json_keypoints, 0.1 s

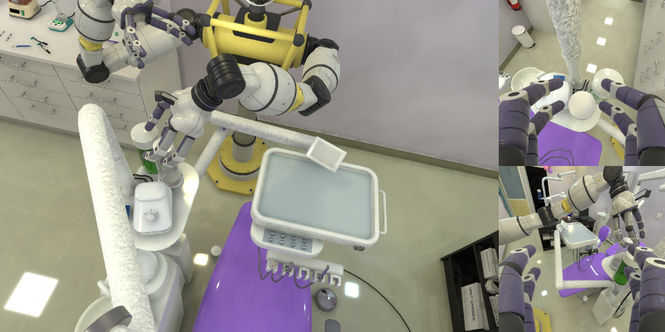R 495 -259 1427, 45 83 -32, 89 -44 10, 202, tips 29 -117 235, 29 116 235, -29 116 235, -29 -116 235. L 871 -152 1355, 21 -59 -78, -94 -34 0, 84, tips 29 55 235, 29 -55 235, -29 -55 235, -29 55 235. Camera 1407 196 2167, -55 -5 -84, -22 97 9
{"right": {"points": [440.3, -358.7, 1464.8, 395.9, -209.5, 1415.3, 593.3, -307.9, 1438.2], "thumb": [29.4, -116.6, 234.6], "index": [29.5, 116.4, 234.7], "middle": [-29.5, 116.4, 234.7], "ring": [-29.5, -116.4, 234.7]}, "left": {"points": [845.2, -81.3, 1449.0, 821.8, -169.6, 1355.4, 919.7, -134.4, 1355.6], "thumb": [29.5, 54.9, 234.5], "index": [29.5, -54.8, 234.8], "middle": [-29.5, -54.8, 234.8], "ring": [-29.5, 55.0, 234.8]}}

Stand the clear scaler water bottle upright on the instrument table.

{"right": {"points": [440.2, -358.7, 1464.9, 395.8, -209.5, 1415.4, 593.1, -307.8, 1438.2]}, "left": {"points": [845.1, -81.3, 1449.0, 832.8, -165.6, 1355.4, 908.5, -138.5, 1355.6], "thumb": [29.5, 42.2, 234.5], "index": [29.5, -42.3, 234.8], "middle": [-29.5, -42.3, 234.8], "ring": [-29.5, 42.6, 234.8]}}
